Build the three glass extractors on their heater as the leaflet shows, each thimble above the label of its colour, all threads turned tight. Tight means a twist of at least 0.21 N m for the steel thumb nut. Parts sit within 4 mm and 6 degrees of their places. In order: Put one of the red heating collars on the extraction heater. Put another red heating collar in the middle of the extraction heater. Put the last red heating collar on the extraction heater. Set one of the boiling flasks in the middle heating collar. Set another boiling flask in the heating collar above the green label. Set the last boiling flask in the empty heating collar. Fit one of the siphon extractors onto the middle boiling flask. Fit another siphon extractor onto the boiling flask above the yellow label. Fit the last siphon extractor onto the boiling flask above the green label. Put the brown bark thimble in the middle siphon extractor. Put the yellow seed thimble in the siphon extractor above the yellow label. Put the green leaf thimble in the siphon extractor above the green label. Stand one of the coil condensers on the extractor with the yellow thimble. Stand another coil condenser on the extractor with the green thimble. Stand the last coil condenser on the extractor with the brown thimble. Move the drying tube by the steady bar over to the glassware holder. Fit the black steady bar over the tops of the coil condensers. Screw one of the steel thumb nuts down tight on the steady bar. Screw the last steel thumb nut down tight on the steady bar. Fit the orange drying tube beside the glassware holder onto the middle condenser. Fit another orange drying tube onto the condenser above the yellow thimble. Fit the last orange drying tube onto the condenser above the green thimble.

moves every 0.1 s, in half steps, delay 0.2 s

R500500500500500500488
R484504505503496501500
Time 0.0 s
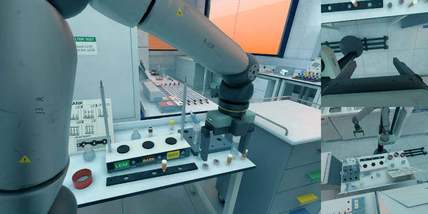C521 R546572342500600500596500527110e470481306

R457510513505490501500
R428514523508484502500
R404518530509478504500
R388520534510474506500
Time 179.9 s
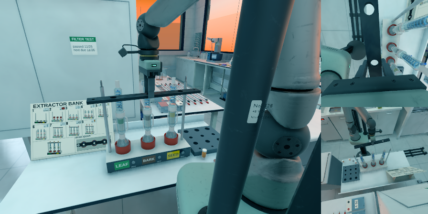C521 R491543394500600500463500593040e557454340

R486456588500504500500
R486478596500506500500
R489494596501506499500
R490504583501504499500
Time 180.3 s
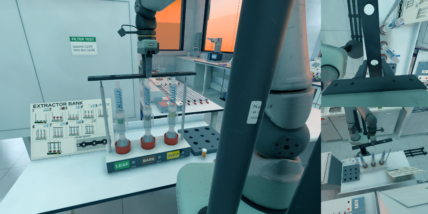C521 R488529414500600499465501594040e545457345

R493508558501504501500
R496510535501504501500
R500508517
hold
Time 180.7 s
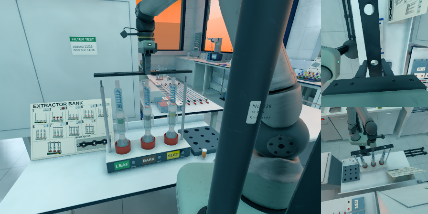C521 R486530427500600500468500595040e537461352

R500500500
hold
hold
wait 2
R500502500
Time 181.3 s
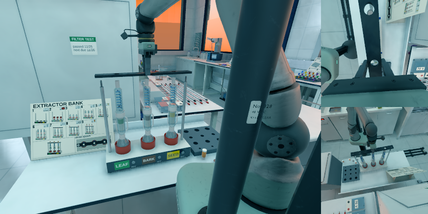C521 R486531428500600500468500595040e535462353

R500504503
R500504503500502500500
R501506501
R500508500
R500508500
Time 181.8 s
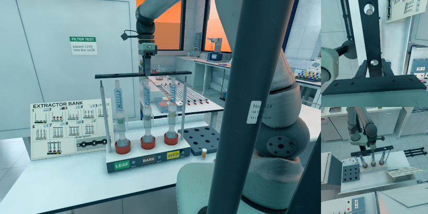C521 R486532429500600500469500595040e535462353

R500510500
R500510500
R500508500
R500508500
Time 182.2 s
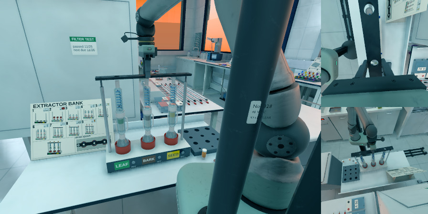C521 R486534429500600500469500595040e535462353

R500508500
R500510500
R500510500
R500508500
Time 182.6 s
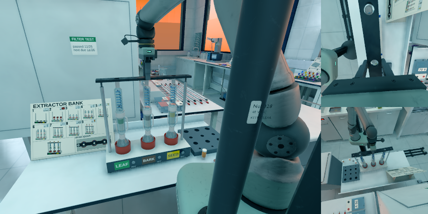C521 R486537429500600500469500595040e534463354

R501508499
R501508499
R500508500
R499508501
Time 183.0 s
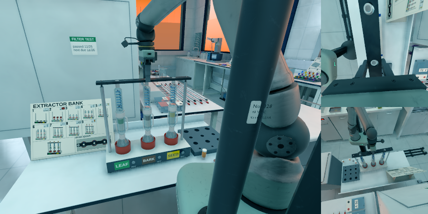C521 R486539428500600500469500595040e534463354

R500510500
R501508499
R500504500
R500500500
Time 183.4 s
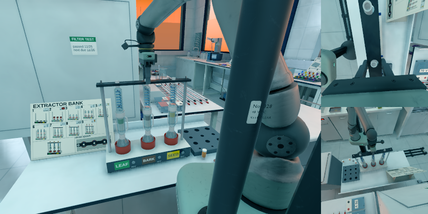C521 R486541429500600500469500595040e534463354

hold
hold
R500500500500500500522
hold
hold
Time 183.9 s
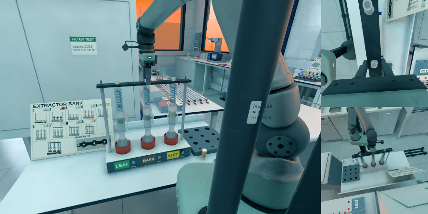C521 R486542429500600500469500595048e534463354

hold
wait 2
R503472497
R508446492499498501500
R521442479499492504500
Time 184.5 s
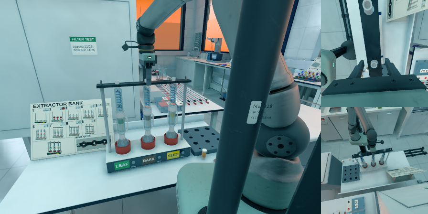C521 R486541428500600500469500595062e534463354

R537456466499488507500
R554482449496482510500
R568510441494480511500
R581538445494482508500
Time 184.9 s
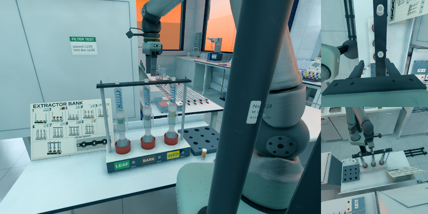C521 R492530423496600499462499593062e542459350

R589560453496486507500
R588576466496492504500
R586584479499498501500
R582590492500502497500
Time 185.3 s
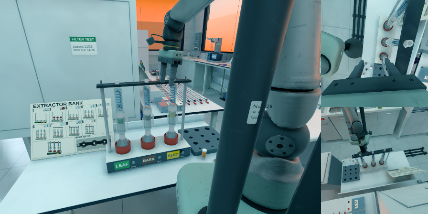C521 R510541411489599495451499587062e561454342

R579594500501506496500
R576596509503510494500
R576598509504512493500
R576598511504512493500e448512541
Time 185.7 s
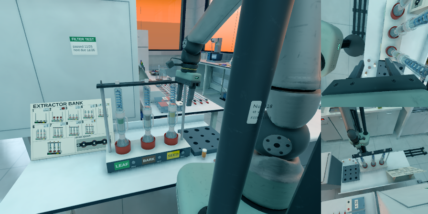C521 R530564410491600495454500589062e563454343

R575598513503512494500
R572598513504510493500
R575600513504510493500
R574600511503508494500
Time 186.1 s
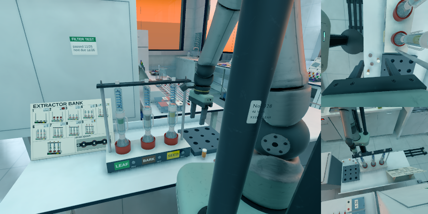C521 R545583412495600498462500592062e554456351

R574600511503506494500
R571596511501502496500
R568592509500498497500
R558580507501494499500
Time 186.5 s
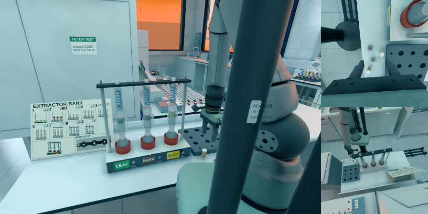C521 R561606415499600500466500594062e547465373

R547564504501492499500
R531542503501494501500
R516526501501494501500
R507512501
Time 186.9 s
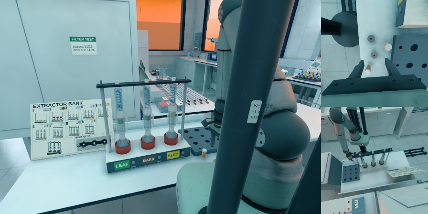C521 R573622416500600500462501593062e559476393

hold
hold
hold
hold
R501530499500500500490e530522524
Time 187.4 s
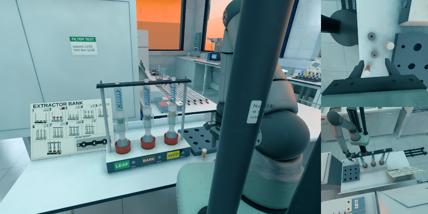C521 R575624416500600500460500592062e565478396

R501560499e551546548
R501566501e548556551
R499560501
R500546500
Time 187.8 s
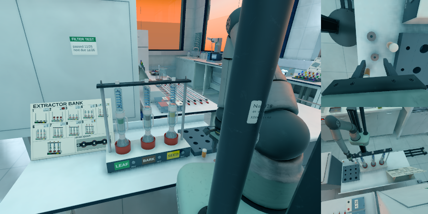C521 R575633416500600500461500592052e570483402

R501530501
R500514500
hold
hold
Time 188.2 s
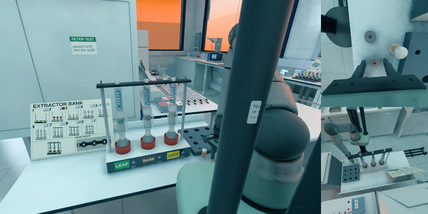C521 R575642416500600500460500592052e576493409

R499498499500500500460
R500500500500500500460
R500500500500500500460
R500500500500500500490
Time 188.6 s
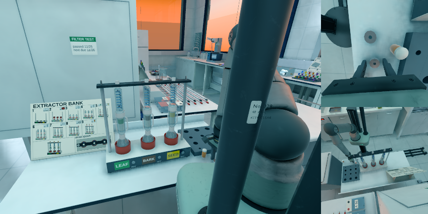C521 R575642416500600500460500592030e577493410

R500496500500500500490
R500480500500500500490
R499456501
R496426504500502500500
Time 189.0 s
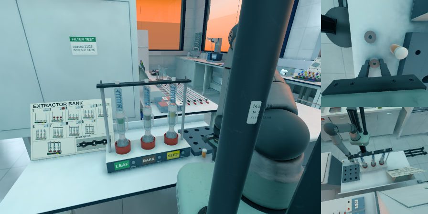C521 R575641416500600500461500592029e577493409

R492402508500504500500e435420426
R484390510499500499500e428418411
R480386508499494499500e434426400
R476384501500484500500e452432390
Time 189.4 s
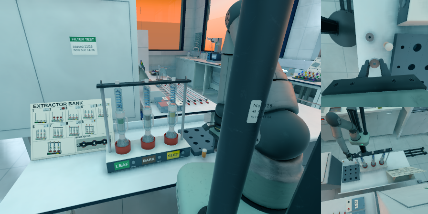C521 R573620418500600501461499592029e563475393

R472384494500472500500e477436384
R469384489497464500500e502444383
R469386486497458500500
R469386483500456500500
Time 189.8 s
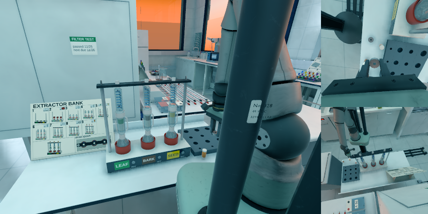C521 R567597417500600501448499585029e557463374

R469386486500454500500
R463388494499452499500
R459388504499452499500
R453390516500454500500
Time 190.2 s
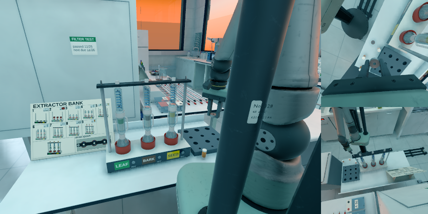C521 R559569414500600500419500559029e568454344

R450396530500456500500
R443406548500456500500
R441414559500460500500
R441426571500464500500
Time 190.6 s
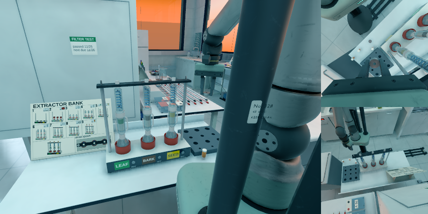C521 R550548418500600500406500533029e571453338

R442438575500468500500
R449454571500474500500
R460470557500480500500
R473486538500488500500
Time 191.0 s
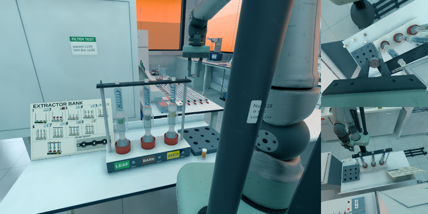C521 R536532435500600500400500505029e561455350

R484498524500494500500
R492502511501496501500
hold
hold
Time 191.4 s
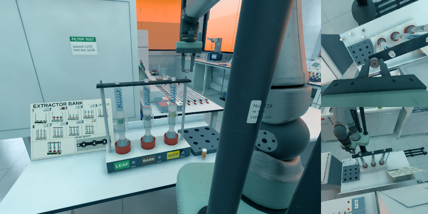C521 R532530441500600500400500499029e558457356

hold
hold
R501502501
R500504506
R499506510
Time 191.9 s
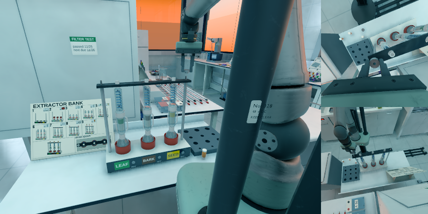C521 R532530441500600500400500498029e558457355

R499506510
R500506508
R500506506
R500508503
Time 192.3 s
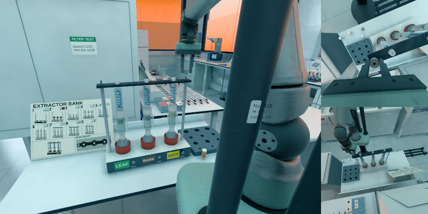C521 R532532443500600500400500499029e557457357

R500508500
R501508499
R501510499
R500510500
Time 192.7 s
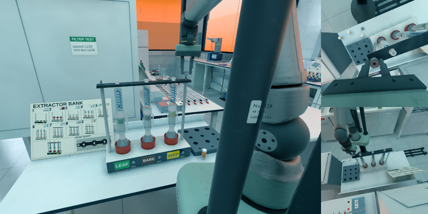C521 R532533444500600500400500499029e556458358

R499510499
R500510500
R500508500
R500508500500500500490
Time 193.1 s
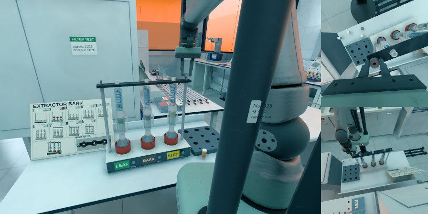C521 R532536443500600500400500499028e556458358

R500508500500500500490e492502500
R500508500500500500490
hold
hold
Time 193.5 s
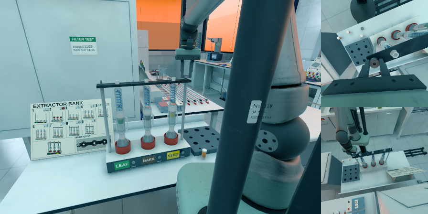C521 R532538444500600500400500498027e555458358

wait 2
R499504499500546500500
R500504500499594501500
R500504500497608500500
R500504500499610499500
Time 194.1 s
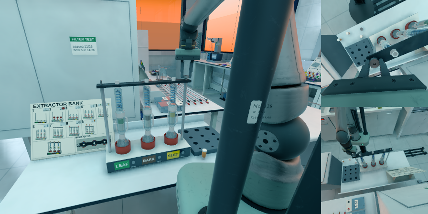C521 R532538444500600501401500513027e555458358

R500504500500610500500
R500504500500610500500
R500504500500610500500e483502497
R500504500500610500500
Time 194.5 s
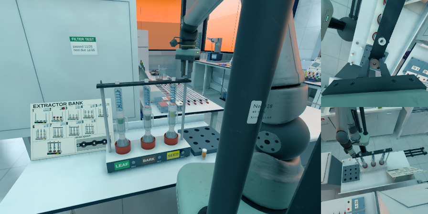C521 R532538444500600500451500587027e553458358

R500504500500610500500
R500504500500610500500
R500504500500610500500
R500504500500610500500
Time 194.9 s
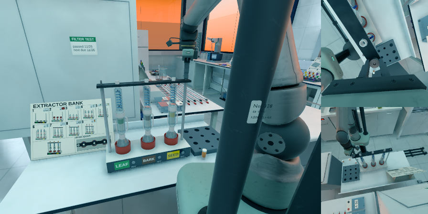C521 R532538444500600500521500598027e551458357

R500504500500612500500e480504497
R500504500499612501500
R500504500500610500500
R501504499500610500500
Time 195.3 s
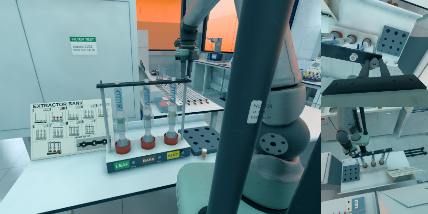C521 R532538444500600500587500550027e548459357

R501504499499610501500e477506497
R501504499500610500500
R501504499500610500500
R501504499499610501500
